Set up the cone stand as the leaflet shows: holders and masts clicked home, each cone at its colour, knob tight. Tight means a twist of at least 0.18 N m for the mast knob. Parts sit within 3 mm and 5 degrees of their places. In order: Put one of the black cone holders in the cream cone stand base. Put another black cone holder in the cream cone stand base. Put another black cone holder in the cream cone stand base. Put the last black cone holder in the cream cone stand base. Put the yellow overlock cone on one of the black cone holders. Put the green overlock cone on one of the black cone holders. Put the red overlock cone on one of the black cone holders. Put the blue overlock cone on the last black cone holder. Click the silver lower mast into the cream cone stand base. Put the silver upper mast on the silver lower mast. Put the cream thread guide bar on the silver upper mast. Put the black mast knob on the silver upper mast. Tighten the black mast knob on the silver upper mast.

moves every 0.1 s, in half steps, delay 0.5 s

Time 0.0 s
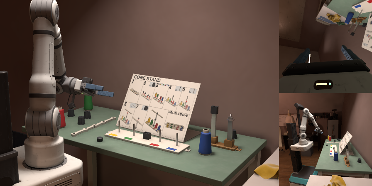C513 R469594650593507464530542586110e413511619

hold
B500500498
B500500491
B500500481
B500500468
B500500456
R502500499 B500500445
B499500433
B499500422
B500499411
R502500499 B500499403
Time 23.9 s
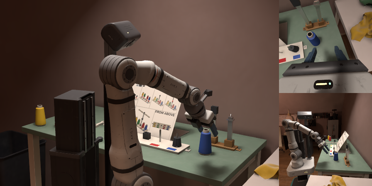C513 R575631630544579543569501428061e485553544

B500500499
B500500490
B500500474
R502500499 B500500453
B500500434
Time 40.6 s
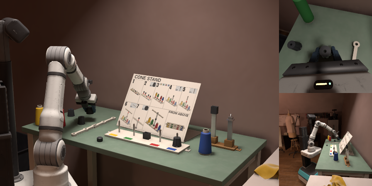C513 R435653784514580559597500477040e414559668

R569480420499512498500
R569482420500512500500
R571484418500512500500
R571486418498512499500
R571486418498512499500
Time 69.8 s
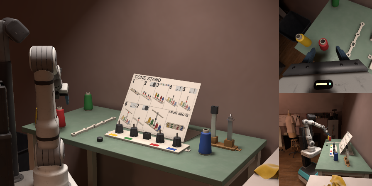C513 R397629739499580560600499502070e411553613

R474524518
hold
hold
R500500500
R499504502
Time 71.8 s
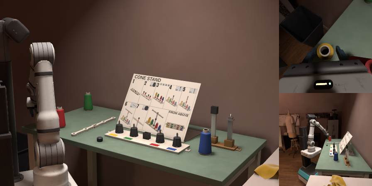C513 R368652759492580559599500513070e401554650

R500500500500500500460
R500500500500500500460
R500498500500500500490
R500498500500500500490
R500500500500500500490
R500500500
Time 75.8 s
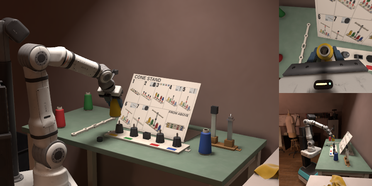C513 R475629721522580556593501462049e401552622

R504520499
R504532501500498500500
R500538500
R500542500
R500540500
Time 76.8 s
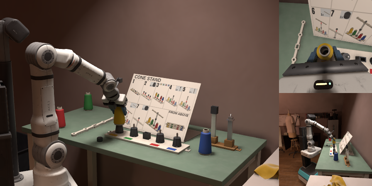C513 R479639721522580556593500462049e406552627

R500510500
R500506500
hold
hold
R500500500500500500521
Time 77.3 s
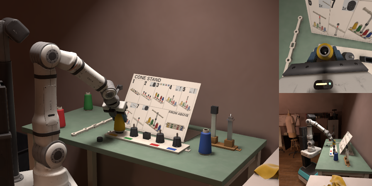C513 R479647721522580556593500462049e409552631

hold
hold
hold
hold
hold
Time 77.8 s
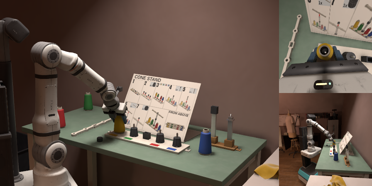C513 R479649721522580556593500462049e410552631

R494474486
R487446473
R477422462
R469416468
R448424500500498500500
R429440538
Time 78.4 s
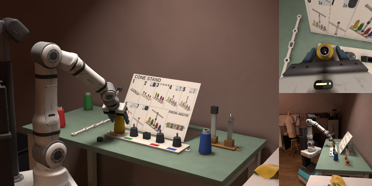C513 R479649721522580556593500462070e410552631

R422462569500496500500
R426474583502494501500
R432484593502494501500
R439490599502494501500
R441494604502494501500
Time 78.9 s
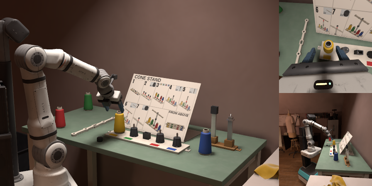C513 R471631716522580556593500463070e397553618

R445498607502494501500
R446500607504494501500
R448502608
R450504609502494501500
R452506609502494501500
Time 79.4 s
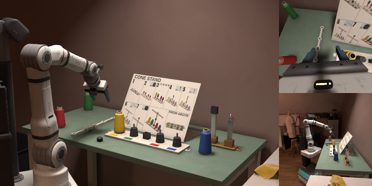C513 R453624738521579557594500466070e404552620

R456508610502494501500
R456508612502494499500
R457510613504494499500
R458510611504494501500
R462512612502494501500
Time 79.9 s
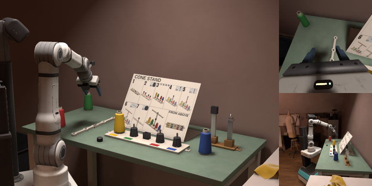C513 R439624766519579559595500470070e411552642

R464516612502494501500
R469520608
R476524599502496499500
R487534582
R496536557
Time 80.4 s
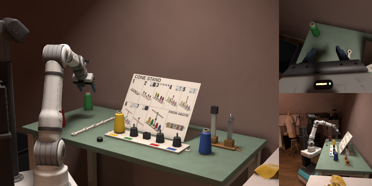C513 R429626794516578561597500475070e411559667

R502524530
hold
R500500500502500501500
hold
R501504502
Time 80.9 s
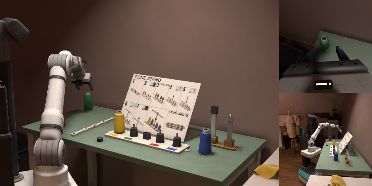C513 R422632821514577562598499478070e410573691

R503518511
R504536522
R505550533
R507554535
R505550533
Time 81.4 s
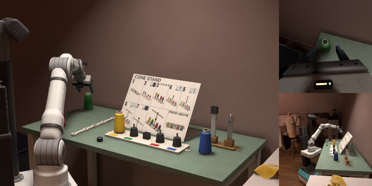C513 R422635825514577563598500478070e410575695

R504542528
R504532522
R503526518
R502514509
hold
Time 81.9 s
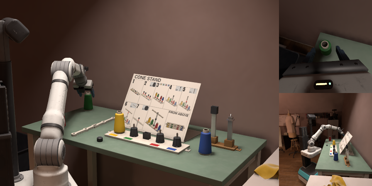C513 R424645831514577563598500478070e411582701

R500498500
R500500500502500501460
R500500500499500502460
R500498500500500500460
R500500500500500500460
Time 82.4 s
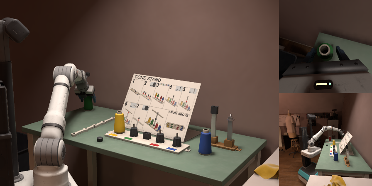C513 R425653836514577563598500478070e411588707

R498500499500500500460
R500498500500500500460
R500498500500500500490
R500498500500500500490
R500498500500500500490
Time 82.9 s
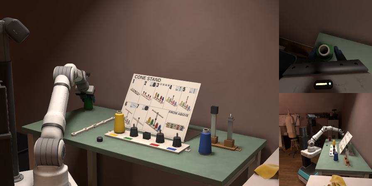C513 R425653836514577563598500478053e411588707

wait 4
R501482496
R507466490
R518456474
R531456457500502500500
R544450440500504500500
R556450429500506500500
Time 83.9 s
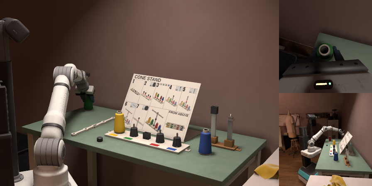C513 R425653836514577563598500478049e411588707

R560452421500506500500
R560454419500508500500
R560456419498508499500
R562458420498508499500
R562458420498508499500
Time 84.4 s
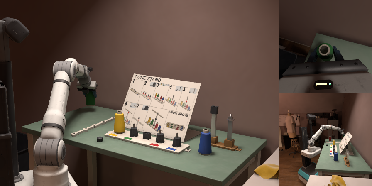C513 R431642828515576563597500477049e413579699

R561454418500508500500
R563456418500508500500
R563456418498508499500
R563458418498508499500
R561460418498508499500
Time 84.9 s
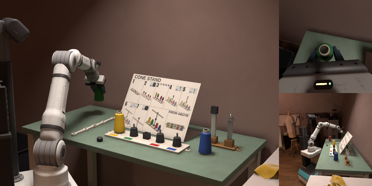C513 R446631807519576562596500471049e417565680

R560464415500508500500
R558468413500508500500
R557474408498508499500
R557482408498508499500
R554492407498510499500
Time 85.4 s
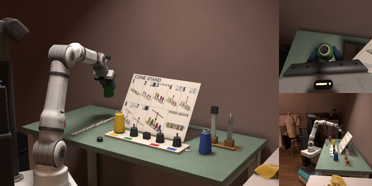C513 R462619785523576560593500464049e419557661

R550498404500510500500
R547508401500508500500
R545516401500508500500
R540526403498508499500
R538532405498508499500
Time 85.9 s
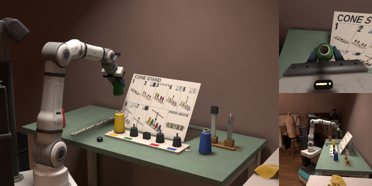C513 R477611761527577558591500458049e416553645

R535540406498508499500
R533544407498508499500
R525546420
R519546435500504500500
R513546456
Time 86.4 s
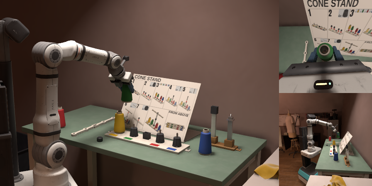C513 R489614735531577556587501451049e410552631

R508538471
R504522485
R502508494
hold
hold
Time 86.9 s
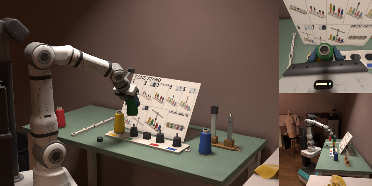C513 R496625712534577555584501447049e404552626

R504510501
R506520502
R506532502
R500538500501498498500
R500542500
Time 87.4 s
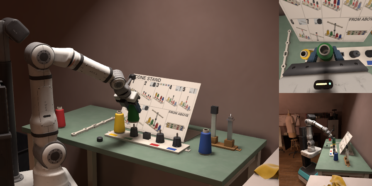C513 R497631708534577554584500446049e404552627

R500540500500500500500
R500538500
R500532500
R498526499
R500520500
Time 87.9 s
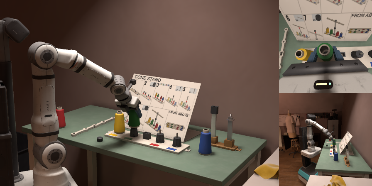C513 R498638708534576555585500447049e407552629

R500514500
R500510500
R500506500
R500502500
hold
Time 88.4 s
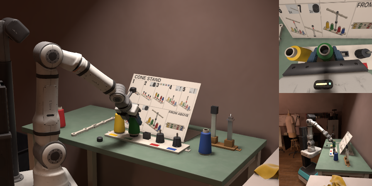C513 R498647708534577554584500446049e411552632

hold
R500498500500500500521
hold
R500500500
hold
hold
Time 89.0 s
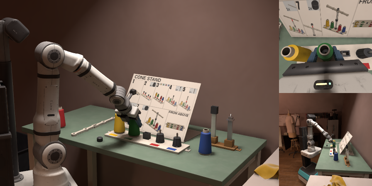C513 R498649708534577554585500447049e412552633

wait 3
R491476487
R482452474
R474428468
R467418476500498500500
R455418504498494499500
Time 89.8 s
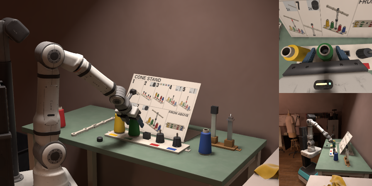C513 R498649708534577554584500447070e412552633

R442426535498490499500
R428444554498486501500
R417458557499484502500
R406472552499482502500
R401482549499482502500
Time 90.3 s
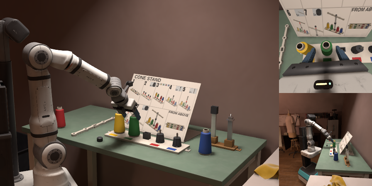C513 R493636703534577555585500447070e400552625

R396490543499482502500
R393498538499482502500
R393504534499482502500
R391506533499482502500
R389510531499482502500
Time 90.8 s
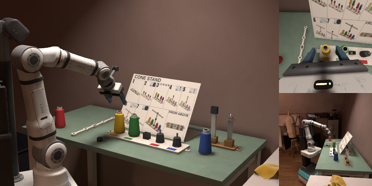C513 R474621716527578557590500457070e395554615

R388512528498482501500
R388514526498482501500
R389518524499482502500
R390522523499482502500
R392524521497482503500
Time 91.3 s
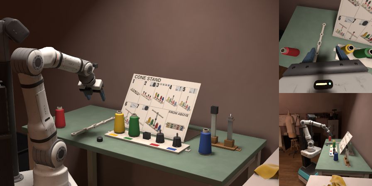C513 R446621727518578560596500471070e398555607

R399530519498484501500
R410538518499488502500
R434544519499492502500
R461544520499494502500
R482530513
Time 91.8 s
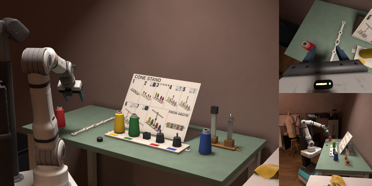C513 R417624734509579561599499486070e407554607

hold
hold
R500500500
R499504502
R501516513
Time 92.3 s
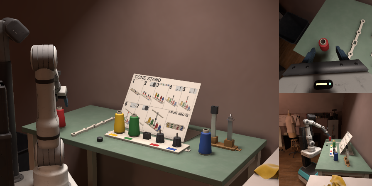C513 R398634739503580560600500495070e411553617

R500534523
R499546531
R499550533
R499544531
R499538527
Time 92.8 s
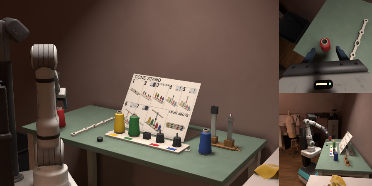C513 R397635740502580560600500496070e410552619

R498530520
R499524516
R500514508
hold
R500500500
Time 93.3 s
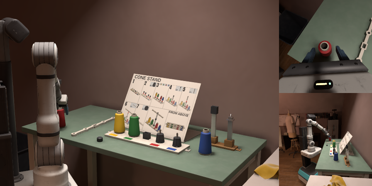C513 R397647748502580560600500496070e408552632

R500500500500500500460
R500500500498500499460
R500500500498500499460
R500498500500500500460
R500500500500500500460
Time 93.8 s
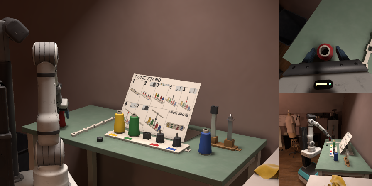C513 R397652751502580560600500496070e407552638

R500500500500500500460
R500500500500500500490
R500500500500500500490
R500500500500500500490
hold
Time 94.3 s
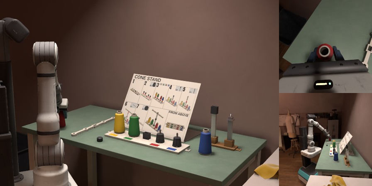C513 R397652751502580560600500496049e407552639

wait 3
R504482499
R512464495500502500500
R527450487500504500500
R545444480500506500500
R565438471500510500500
R579436462500516500500
R589438459500520500500
R593442458500522500500
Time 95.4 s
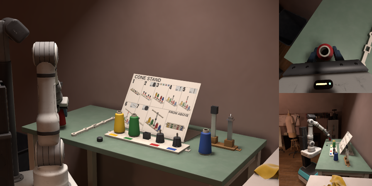C513 R398649751503580560600500495049e407552636

R596446457501522498500
R596448457501522498500
R598452455501522498500
R600458456499522498500
R603464452498522499500
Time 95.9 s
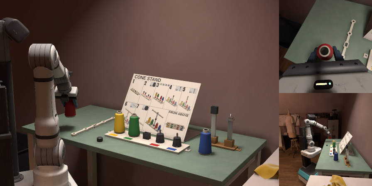C513 R415633742509580559599501485049e408552619

R605466453500522500500
R605472451501522498500
R607478452499522498500
R607484452499522498500
R609490452499522498500
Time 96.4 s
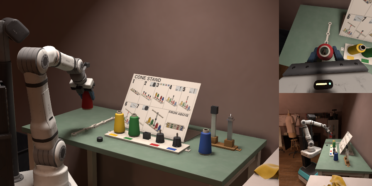C513 R440620730520580557594500466049e402554608

R608498450501522498500
R608504450500522500500
R607510452498522499500
R609516452498524499500
R607522452499524498500
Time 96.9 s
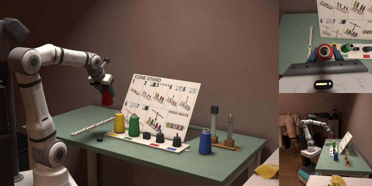C513 R467613717530580552586501449049e394555610

R605526451501522498500
R603532452500520500500
R601538454498520499500
R591542459499516498500
R574542465499510498500
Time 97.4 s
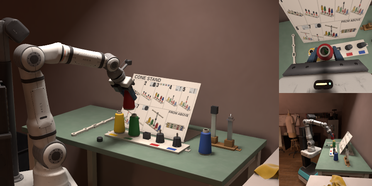C513 R495614703539580545575501434049e397553621

R553542476500506500500
R534540485
R517526492
hold
hold
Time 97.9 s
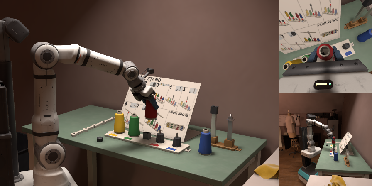C513 R520623690547580538563500422049e410552631

hold
R502510501
R504522499
R504532499
R502538499
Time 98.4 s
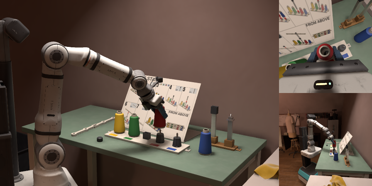C513 R529631686548580537561500421049e417552633

R500540500
R500540500
R500538500
R500534500
R500526500
